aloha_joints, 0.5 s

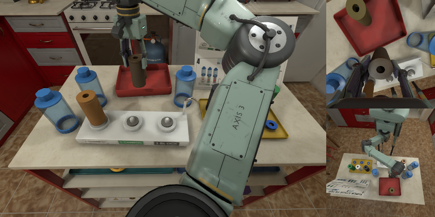R joints 23 116 -77 85 -63 104 -103, 687 219 184, -1 -1 -100, -14 -99 1, 52. Torso joints 606. Base. Head 13 48. Camera 233 17 473, 65 15 -74, 22 -98 0
[0.395, 2.033, -1.352, 1.486, -1.106, 1.813, -1.799, 0.43, 0.606, 0.000, 0.000, 0.000, 0.221, 0.838]

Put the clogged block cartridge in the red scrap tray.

[0.005, 1.990, -1.536, 0.948, -1.243, 1.837, -1.959, 0.35, 0.605, 0.000, 0.000, 0.000, 0.218, 0.836]
